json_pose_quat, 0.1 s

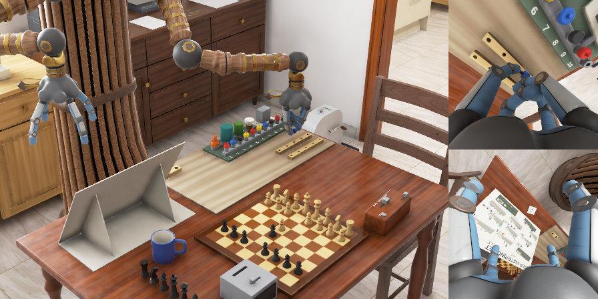R 450 -498 1089, 0 0 -100, 0 100 0, 195, tips 0 -110 179, 109 0 179, 0 109 179, -109 0 179. L 671 393 826, 0 0 -100, -100 -5 0, 0, tips 0 -17 152, 22 0 183, 0 24 112, -29 0 183. Base. Camera 2088 -1454 2042, -61 62 -49, 72 70 -1
{"right": {"position": [0.450, -0.498, 1.089], "rotation": [0.001, 0.000, -1.000, -0.001], "gripper": 0.195, "thumb": [0.000, -0.110, 0.179], "index": [0.109, 0.000, 0.179], "middle": [0.000, 0.109, 0.179], "ring": [-0.109, 0.000, 0.179]}, "left": {"position": [0.671, 0.393, 0.826], "rotation": [0.001, -0.726, 0.688, 0.000], "gripper": 0.000, "thumb": [0.000, -0.017, 0.152], "index": [0.022, 0.000, 0.183], "middle": [0.000, 0.024, 0.112], "ring": [-0.029, 0.000, 0.183]}, "base": [0.000, 0.000, 0.000]}

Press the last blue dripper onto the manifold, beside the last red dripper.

{"right": {"position": [0.450, -0.499, 1.089], "rotation": [0.001, 0.000, -1.000, 0.000]}, "left": {"position": [0.687, 0.340, 0.827], "rotation": [0.001, -0.743, 0.669, 0.001], "thumb": [0.000, -0.020, 0.148], "index": [0.018, 0.000, 0.181], "middle": [0.000, 0.026, 0.113], "ring": [-0.025, 0.000, 0.182]}}
